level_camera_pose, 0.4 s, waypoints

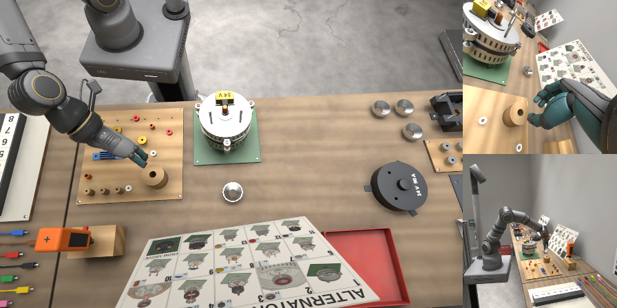R -217 532 189, 1 100 0, 86 0 -52, 22, tips 13 23 104, 19 57 105, 5 57 105. Base. Camera 674, 1 94 35, 100 -1 0
R446633297501600500586500448022t500500500i500500500m500500500 B500500500

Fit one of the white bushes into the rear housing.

R431657286500600501575500434027t500498501i500503500m500502500
